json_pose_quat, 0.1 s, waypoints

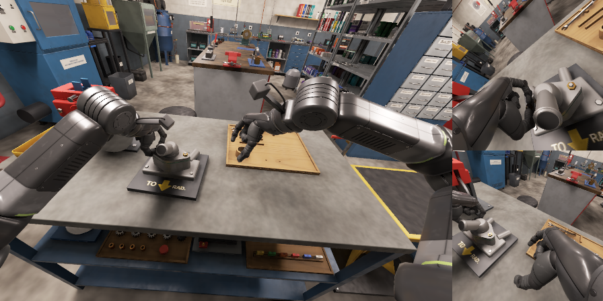R 490 -246 161, 11 40 -91, 97 -25 0, 47, tips 15 4 124, 15 89 124, 6 43 75, -10 40 66, -21 39 60. L 638 -38 90, 6 -2 -100, -90 43 -6, 1, tips 17 -33 107, 26 -54 108, 7 -44 66, -10 -40 59, -21 -40 54. Base. Head -26 28. Camera 185 -41 437, 68 -38 -62, -42 -90 9
{"right": {"position": [0.490, -0.246, 0.161], "rotation": [0.127, -0.773, -0.598, -0.166], "gripper": 0.047, "thumb": [0.015, 0.004, 0.124], "index": [0.015, 0.089, 0.124], "middle": [0.006, 0.043, 0.075], "ring": [-0.010, 0.040, 0.066], "little": [-0.021, 0.039, 0.060]}, "left": {"position": [0.638, -0.038, 0.090], "rotation": [0.018, -0.531, 0.847, -0.024], "gripper": 0.001, "thumb": [0.017, -0.033, 0.107], "index": [0.026, -0.054, 0.108], "middle": [0.007, -0.044, 0.066], "ring": [-0.010, -0.040, 0.059], "little": [-0.021, -0.040, 0.054]}, "base": [0.000, 0.000, 0.000], "head": [-0.449, 0.480]}

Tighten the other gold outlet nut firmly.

{"right": {"position": [0.490, -0.247, 0.161], "rotation": [0.124, -0.775, -0.598, -0.164], "thumb": [0.015, 0.005, 0.123], "middle": [0.006, 0.043, 0.074], "ring": [-0.010, 0.041, 0.065]}, "left": {"position": [0.638, -0.041, 0.089], "rotation": [0.015, -0.422, 0.906, -0.026], "gripper": 0.000, "thumb": [0.019, -0.044, 0.100], "index": [0.021, -0.043, 0.101], "middle": [0.007, -0.045, 0.064], "ring": [-0.010, -0.041, 0.057], "little": [-0.021, -0.041, 0.052]}, "base": [0.000, 0.000, -0.001], "head": [-0.456, 0.490]}
